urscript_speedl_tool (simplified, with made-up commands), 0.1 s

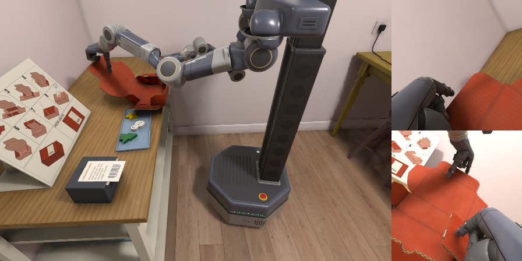R -174 472 1048, -44 88 -17, -90 -44 2, 40, tips 15 9 125, 15 83 129, 6 44 68, -10 42 60, -21 41 55. L -459 385 986, -26 95 16, 82 30 -48, 72, tips 15 12 123, 15 -105 124, 7 -44 74, -10 -40 66, -21 -39 59. Base. Camera 1310, -1 63 78, 100 2 0

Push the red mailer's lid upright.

right: speedl(in_tool([0.000, 0.000, 0.000, 0.00, 0.00, 0.00]), a=5)
right: rq_move(189)
right: set_thumb([0.000, 0.000, 0.000])
right: set_index([0.000, 0.000, 0.000])
right: set_middle([0.000, 0.000, 0.000])
right: set_ring([0.000, 0.000, 0.000])
right: set_little([0.000, 0.000, 0.000])
left: speedl(in_tool([0.031, 0.065, -0.029, -0.13, 0.05, 0.08]), a=5)
left: rq_move(65)
left: set_thumb([0.000, 0.000, 0.000])
left: set_index([0.000, 0.000, 0.000])
left: set_middle([0.000, 0.000, 0.000])
left: set_ring([0.000, 0.000, 0.000])
left: set_little([0.000, 0.000, 0.000])
set_base([0.000, 0.000, 0.00])
